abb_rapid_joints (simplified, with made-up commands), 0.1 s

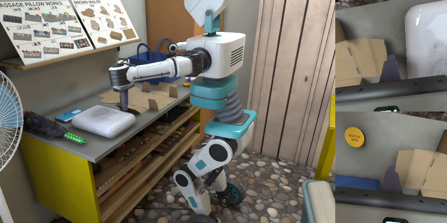R joints 81 53 -86 97 81 -84 42, 498 -280 50, 7 0 -100, -4 100 0, 0. L joints 82 49 -89 103 81 -84 57, 475 234 49, 7 0 -100, -4 100 0, 0. Torso joints 283. Base. Camera -456 1198 624, 50 -76 -42, -84 -55 -2
T_ROB_R: MoveAbsJ [80.6,52.6,-86.3,96.8,81.3,-83.9,42.0], v10, fine, tool0;
T_ROB_R: g_MoveTo 0.0;
T_ROB_L: MoveAbsJ [82.4,49.3,-89.4,103.2,80.6,-83.9,56.8], v10, fine, tool0;
T_ROB_L: g_MoveTo 0.0;
Set_torso [283.0];
Set_base [0.0,0.0,0.0];

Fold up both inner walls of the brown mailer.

T_ROB_R: MoveAbsJ [81.1,51.9,-83.4,97.8,85.8,-83.9,43.3], v300, fine, tool0;
T_ROB_R: g_MoveTo 0.5;
T_ROB_L: MoveAbsJ [82.8,48.3,-86.3,103.7,84.1,-82.8,57.9], v300, fine, tool0;
T_ROB_L: g_MoveTo 0.4;
